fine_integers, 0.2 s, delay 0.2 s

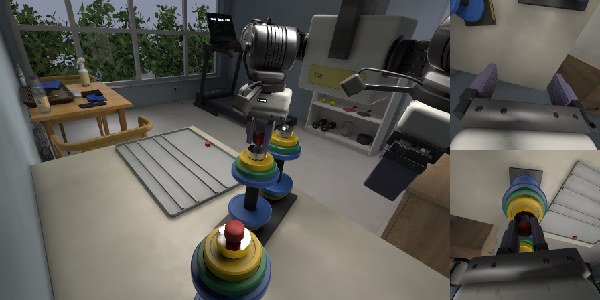R 628 117 275, 0 0 -100, 48 -87 0, 24. L 607 348 308, 2 -17 -99, -99 -14 0, 94. Base. Camera 977 397 479, -59 -65 -48, -76 65 6
62765,11718,27506,-30408,-7857,9,2359,60665,34786,30832,22822,-19758,1939,9400,0,0,0

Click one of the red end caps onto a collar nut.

62742,11723,26434,-30407,-7852,9,4,60659,34798,30834,22823,-19758,1937,9400,14,-1,-1
